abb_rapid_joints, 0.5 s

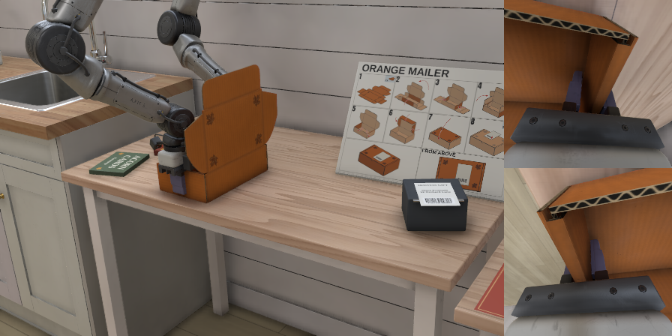R joints -35 30 -37 100 -2 -55 71, 36 -221 805, 0 0 -100, 40 92 0, 12. L joints -24 -4 -39 86 -24 -72 19, 133 -4 815, 3 8 -100, 41 91 9, 20. Torso joints 618. Base. Camera 572 -1533 1395, -24 90 -36, 97 24 -6
T_ROB_R: MoveAbsJ [-35.2,30.1,-37.3,100.3,-1.5,-55.3,71.0], vmax, fine, tool0;
T_ROB_R: g_MoveTo 11.9;
T_ROB_L: MoveAbsJ [-23.7,-4.3,-38.5,85.7,-23.7,-72.1,19.1], vmax, fine, tool0;
T_ROB_L: g_MoveTo 20.3;
Set_torso [617.6];
Set_base [0.0,0.0,0.0];

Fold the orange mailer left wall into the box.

T_ROB_R: MoveAbsJ [-35.1,29.9,-37.4,99.7,-1.6,-54.9,70.9], vmax, fine, tool0;
T_ROB_R: g_MoveTo 11.7;
T_ROB_L: MoveAbsJ [-23.3,-3.1,-37.1,85.1,-17.4,-68.8,16.5], vmax, fine, tool0;
T_ROB_L: g_MoveTo 11.7;
Set_base [-0.1,0.0,0.0];
